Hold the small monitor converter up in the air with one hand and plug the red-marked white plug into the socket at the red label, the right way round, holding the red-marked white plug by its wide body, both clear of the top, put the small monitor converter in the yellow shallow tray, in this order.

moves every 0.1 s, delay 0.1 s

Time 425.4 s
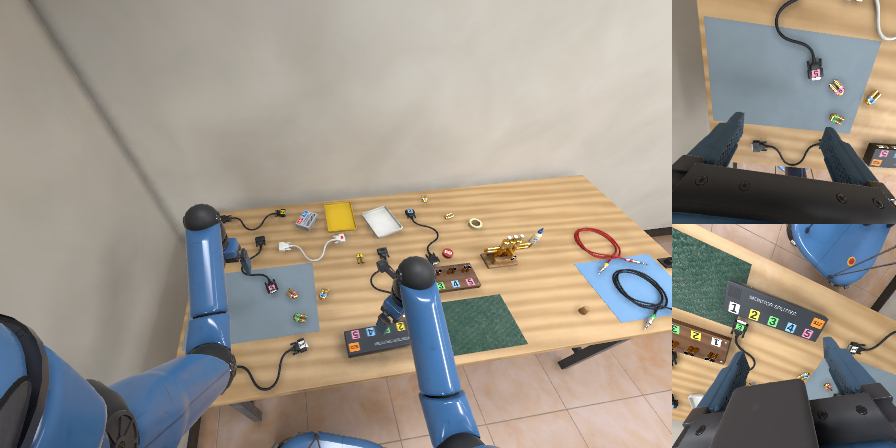C549 R539688331497600504426500433094e553655253 L424684363501600502600499508094e441649287

hold
B502499501
B506497504
B513494508
B519492511
B524489514
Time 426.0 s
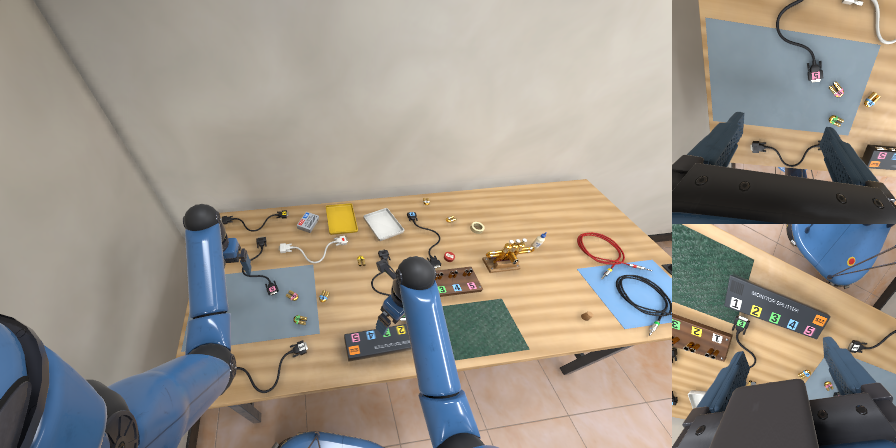C549 R540688332497600504426501433094e553655254 L424684364501600503600499508094e441649288

B528487517
B531486519
B532486519
B532486519
B531487519
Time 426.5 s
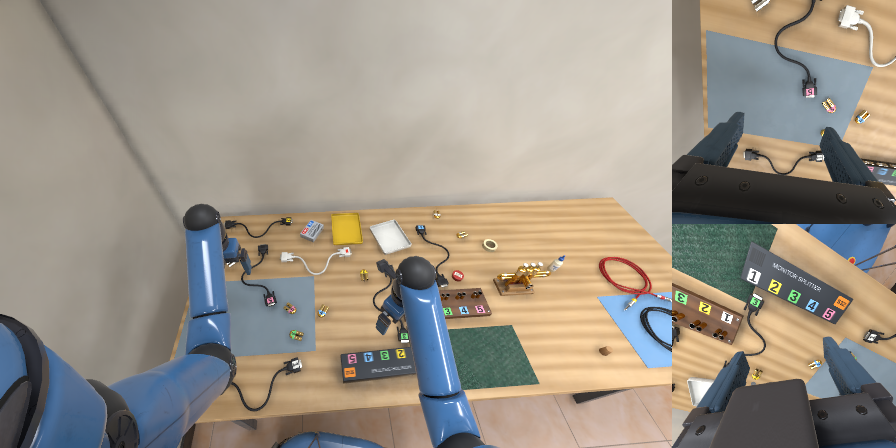C549 R539688331496600504426500433094e552655251 L424684363501600502600499508094e440649286

B528488517
B524489515
B520491512
B514493508
B508496505
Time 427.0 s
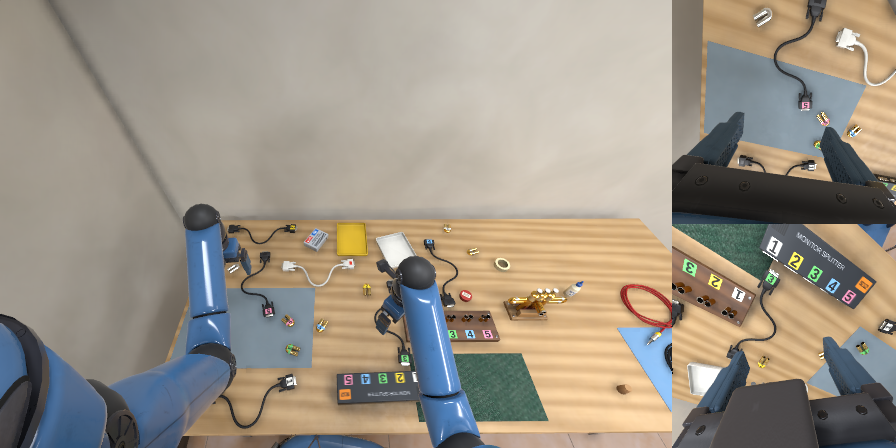C549 R539689330496600504426500433094e552655252 L424685363501600502600499508094e440649286

hold
hold
hold
hold
hold
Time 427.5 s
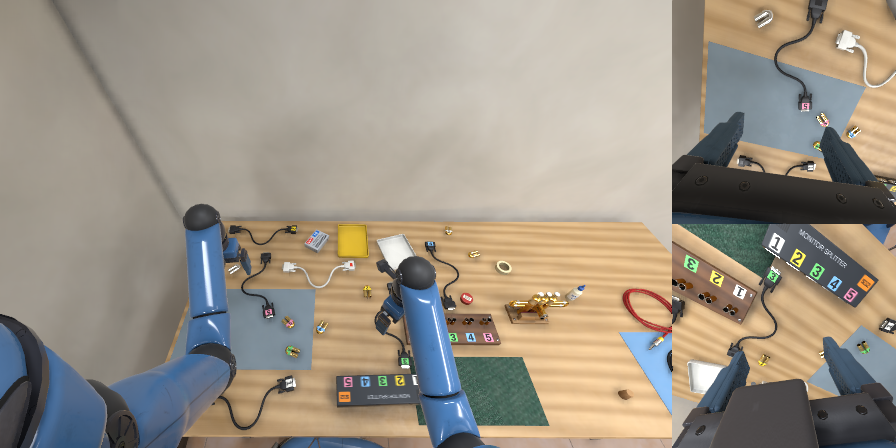C549 R539688331497600504426500433094e554655254 L424684364501600502600499508094e441649288

L501500501
hold
hold
hold
R503498501501498500500 L503498501501505500500
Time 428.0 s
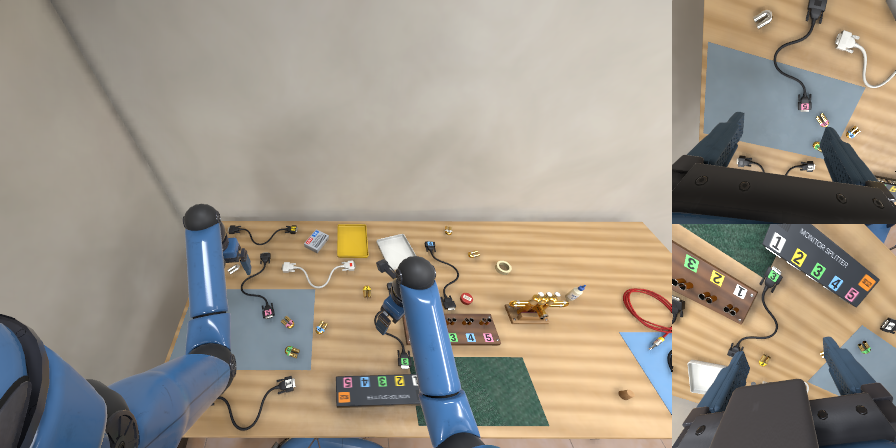C549 R539688331496600504426500433094e553655253 L424684363501600502600499508094e441649287

R508496505502494500500 L507497504502512500497
R514493510504490500500 L513495507503521500500
R520490514505486500500 L519493510504530501493
R525488517507482499500 L524491513505538502500
R528487519508480499500 L527490514506543502497
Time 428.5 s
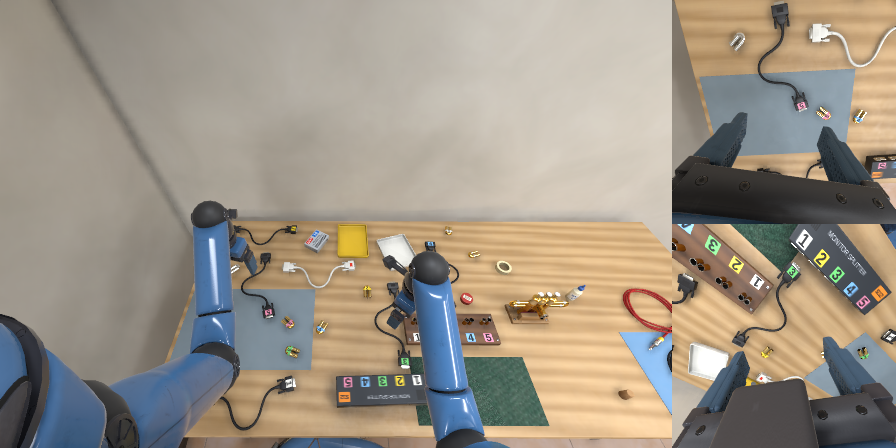C549 R546685336495599510439505421094e554655255 L431682367501600507595501469087e442649288

R530486519508479498500 L528490514507545502500
R530485519508478496500 L528489515507545502497
R529485519508478495500 L528489515506544503500
R529486519507478494500 L528490514506544504496
R530486520507478493500 L528490514507544504500
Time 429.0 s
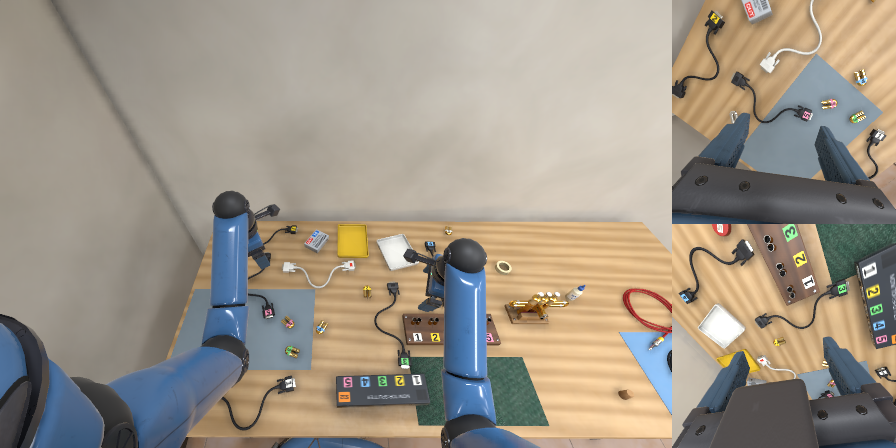C549 R563677347494597523477521405094e558653260 L446676375506599516539512409077e446648291

R530486520507477493500 L528489514507544504497
R530485519506477493500 L528490514507544505500
R530485519506477492500 L529490514508544506496
R530486519506477491500 L529489514508543506500
R530486518505477490500 L528489513508542505497
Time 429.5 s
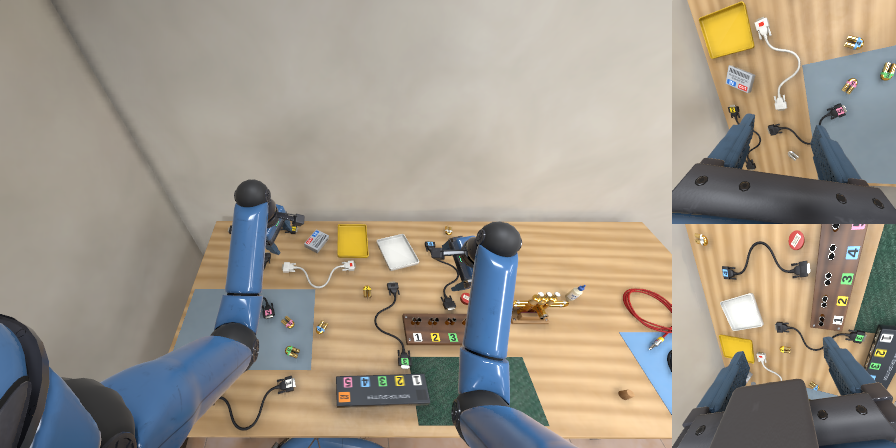C549 R580669358495595532523532408094e564650269 L462671383512597522456525414070e451645296

R530485519505477490500 L528489513508542506500
R529485519505477490500 L528490513508542506497
R529486518504477489500 L528489514508542506500
R530486518503477489500 L528489513509542506496
R530485519503477489500 L528489513509542506500
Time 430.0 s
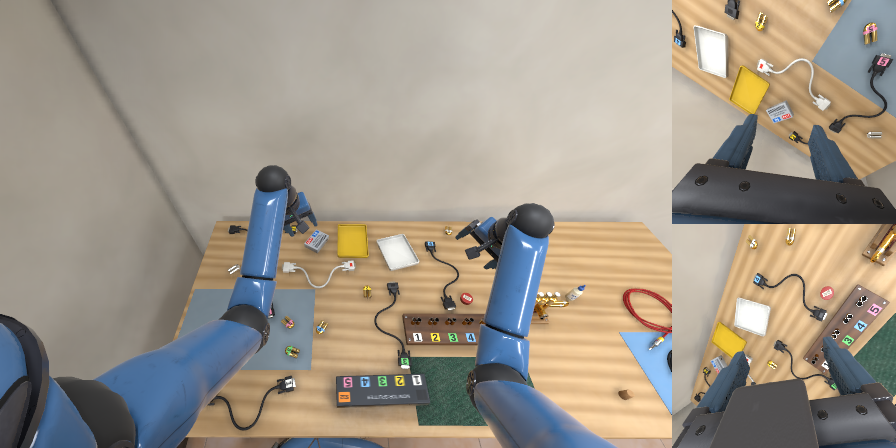C549 R596661368498592538566530432094e572645278 L478665391520595523406525477060e456640303

R529485518503476489500 L528490513509541506497
R530486517502476489500 L528489513509541506500
R529486518502476490500 L528489512509541506497
R529485518501476490500 L527489512509540506500
R530485517500476490500 L528490512508540506496
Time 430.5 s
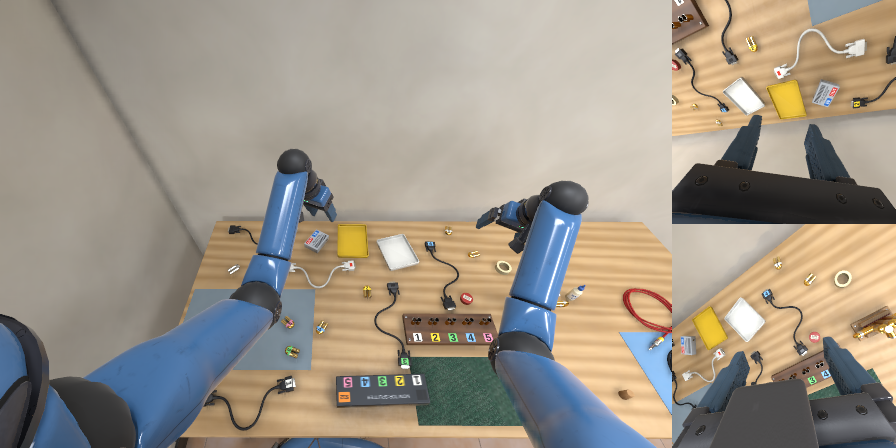C549 R612654379497591541594516471094e581635288 L493659398526594521417511555054e462633312

R529486517500476490500 L528490512507540505500
R528486517499476492500 L527490511505539504500
R525487515497478494500 L524490509503536504500
R521489512497482495500 L520491508501530503497
R515492508498487497500 L514494505500521502500
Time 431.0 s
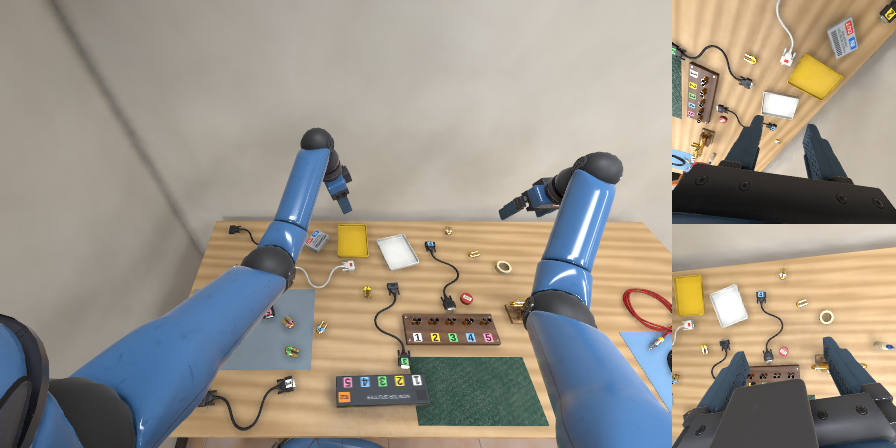C549 R628647388493593536599502514094e593619300 L508654404529595509475499597047e469618323

R509495504498492498500 L508496502499513502500
R504497501499496499500 L503497500499507501500
L500498500500502500500
hold
hold
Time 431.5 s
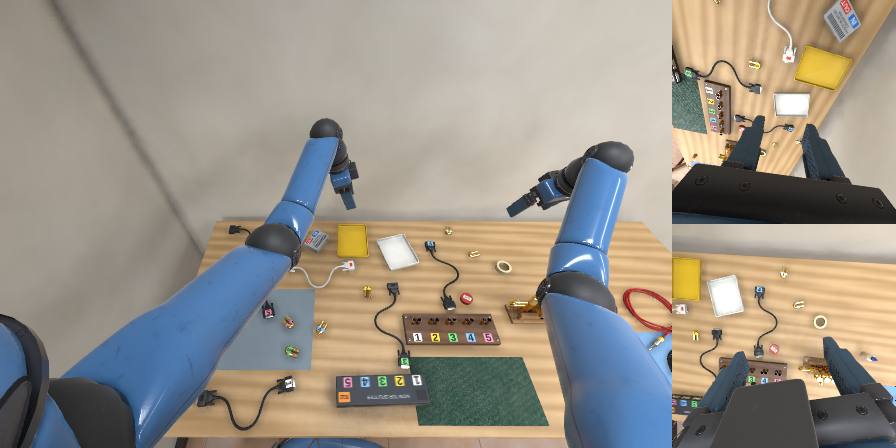C549 R631645390491594533597500525094e597610304 L511653405528596502492500600047e472608328

hold
R500502500 L500502500
R500506500e500506500 L500506500e500507500
R500510500e500511500 L500510499e500513500
R499513500e500515500 L500514499e500516500
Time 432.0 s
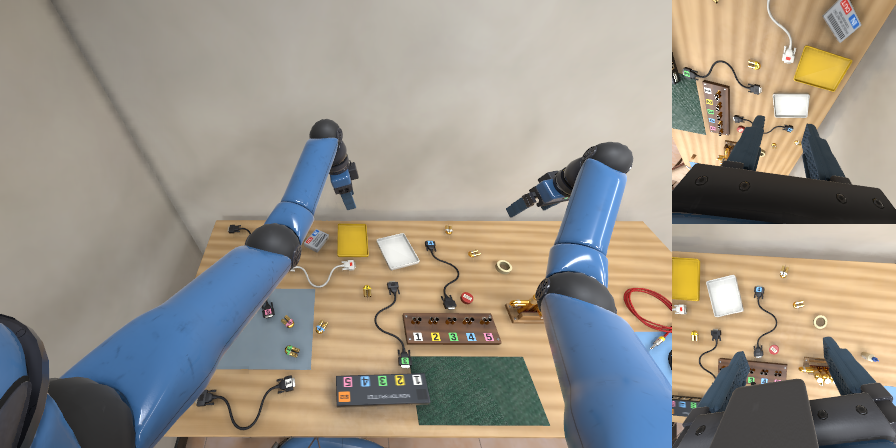C549 R631645390491594533597500525094e597609304 L511653405528596502492500600047e472607328

R500517500e500518500 L500517500e500518500
R500522499e500521500 L500522500e500521500
R500525499e500522499 L500525500e500522500
R500525500e499521499 L500525500e500521499
R500520500e500519500 L500520500e500520500
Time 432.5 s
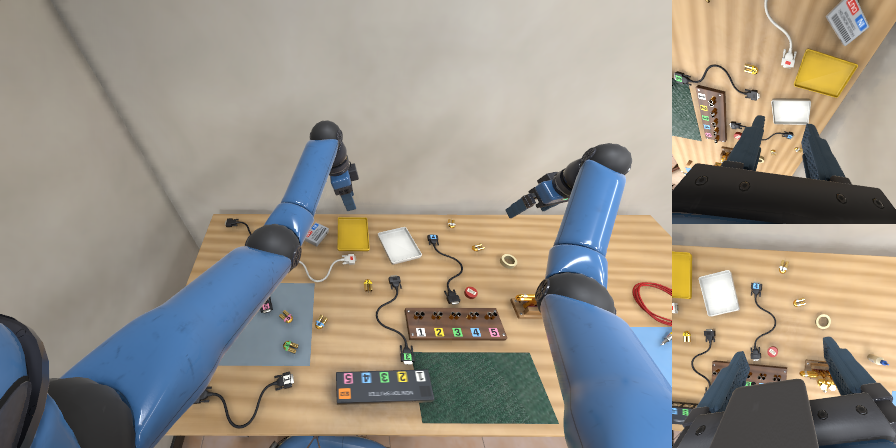C549 R631646389491594533597500525094e597610303 L511654405528596502492500600047e472608328

R500519500e500520500 L500519499e500521500
R500519500e500521500 L500520499e500521500
R499520499e500521500 L499521500e500521500
R500520499e500521500 L500520500e500521500
R500520500e500520500 L500519500e500521500
